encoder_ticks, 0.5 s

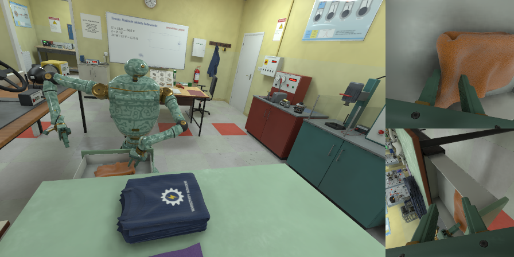R joints 43 109 -92 122 -108 -37 101, 359 -417 809, 77 44 -46, -40 -23 -89, 40. L joints 72 23 -92 93 -129 63 54, 457 -17 678, 0 -44 -90, 0 -90 44, 31. Torso joints 219. Base. Camera 1489 41 1459, -86 29 -41, 26 96 13
2534,3288,1000,3442,814,1623,3200,40,2865,2307,1003,3110,581,2764,2657,31,219,0,0,2048

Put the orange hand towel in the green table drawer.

2535,3288,1000,3442,814,1624,3200,40,2990,2272,931,3146,542,2960,2699,31,219,0,0,2048
